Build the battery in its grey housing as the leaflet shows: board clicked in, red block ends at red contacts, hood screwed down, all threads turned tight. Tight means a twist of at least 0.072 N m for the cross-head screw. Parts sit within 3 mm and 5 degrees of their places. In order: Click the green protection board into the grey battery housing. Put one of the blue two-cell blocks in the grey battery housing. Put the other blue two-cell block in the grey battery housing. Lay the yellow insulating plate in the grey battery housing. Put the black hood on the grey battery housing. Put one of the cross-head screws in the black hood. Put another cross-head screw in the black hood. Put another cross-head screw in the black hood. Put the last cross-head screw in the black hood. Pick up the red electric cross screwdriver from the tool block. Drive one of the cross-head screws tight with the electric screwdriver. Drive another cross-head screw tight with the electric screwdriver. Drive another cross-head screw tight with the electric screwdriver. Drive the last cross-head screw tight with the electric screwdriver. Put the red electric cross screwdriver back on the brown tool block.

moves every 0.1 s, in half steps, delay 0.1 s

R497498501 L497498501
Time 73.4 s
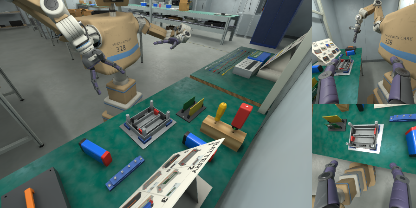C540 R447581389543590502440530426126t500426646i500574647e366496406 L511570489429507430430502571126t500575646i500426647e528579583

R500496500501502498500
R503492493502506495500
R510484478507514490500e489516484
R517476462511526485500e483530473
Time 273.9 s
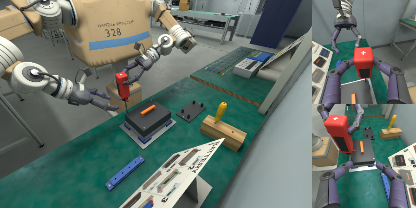C540 R456582352561564545559500420057t500464646i500537647e362531340 L465573378426545450444501583035t500526646i500474646e542557458

hold
hold
hold
hold
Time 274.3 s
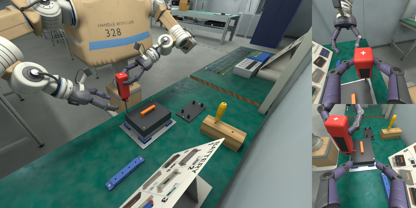C540 R456582352561564545559500420057t500463646i500537647e362531340 L465573378426545450444501583035t500526646i500474646e542557458

hold
hold
hold
hold
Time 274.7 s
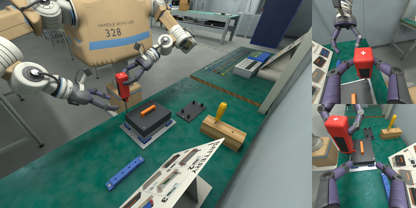C540 R456582352561564545559500420057t500464646i500537647e362531340 L465573378426545450444501583035t500526646i500474646e542557458

hold
hold
hold
hold
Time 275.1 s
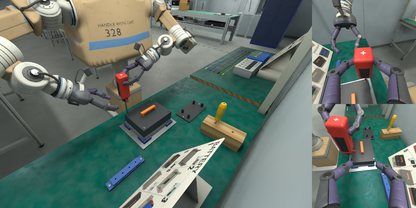C540 R456582352561564545559500420057t500464646i500537647e362531340 L465573378426546450444501583035t500526646i500474646e542557458

hold
hold
hold
hold
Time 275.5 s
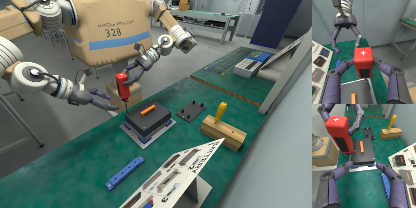C540 R456582352561564545559500420057t500464646i500537647e362531340 L465573378426545450444501583035t500526646i500474646e542557458

hold
hold
hold
hold
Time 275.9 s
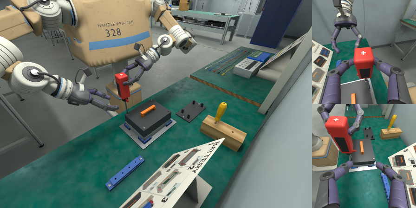C540 R456582352561564545559500420057t500464646i500537647e362531340 L465573378427545450444501583035t500526646i500475646e542557458

hold
Li500540481
hold
Lt500467485i500538483
